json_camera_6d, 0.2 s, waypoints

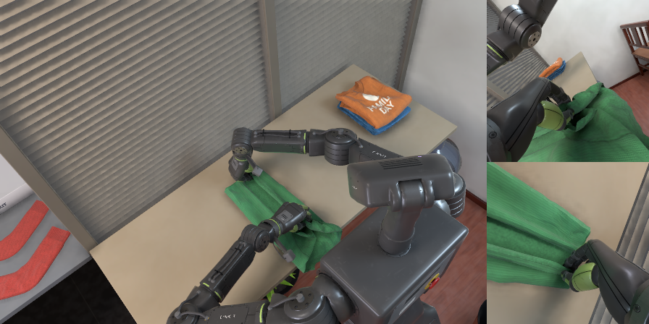R 34 42 1559, 54 16 83, -71 61 34, 0, tips 16 44 122, 20 58 126, 5 54 124, -12 51 122, -27 53 110. L 188 190 1392, 43 29 86, -58 81 2, 0, tips 16 -44 121, 20 -59 125, 4 -59 124, -12 -55 122, -28 -57 109. Base. Camera 1290, -12 -60 -79
{"right": {"position": [0.034, 0.042, 1.559], "rotation": [0.448, 0.776, -0.444, -0.715, 0.609, 0.343], "gripper": 0.000, "thumb": [0.016, 0.044, 0.122], "index": [0.020, 0.058, 0.126], "middle": [0.005, 0.054, 0.124], "ring": [-0.012, 0.051, 0.122], "little": [-0.027, 0.053, 0.110]}, "left": {"position": [0.188, 0.190, 1.392], "rotation": [0.688, 0.509, -0.518, -0.585, 0.811, 0.019], "gripper": 0.000, "thumb": [0.016, -0.044, 0.121], "index": [0.020, -0.059, 0.125], "middle": [0.004, -0.059, 0.124], "ring": [-0.012, -0.055, 0.122], "little": [-0.028, -0.057, 0.109]}, "base": [0.000, 0.000, 0.000]}

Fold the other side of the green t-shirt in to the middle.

{"right": {"position": [0.034, 0.042, 1.559], "rotation": [0.449, 0.775, -0.445, -0.714, 0.610, 0.343], "gripper": 0.000, "thumb": [0.018, 0.065, 0.112], "index": [0.020, 0.040, 0.119], "middle": [0.005, 0.049, 0.122], "ring": [-0.012, 0.050, 0.122], "little": [-0.027, 0.053, 0.110]}, "left": {"position": [0.187, 0.190, 1.392], "rotation": [0.688, 0.508, -0.518, -0.585, 0.811, 0.020], "gripper": 0.000, "thumb": [0.019, -0.064, 0.111], "index": [0.020, -0.044, 0.119], "middle": [0.005, -0.054, 0.122], "ring": [-0.013, -0.055, 0.122], "little": [-0.028, -0.057, 0.109]}, "base": [0.000, 0.000, 0.000]}
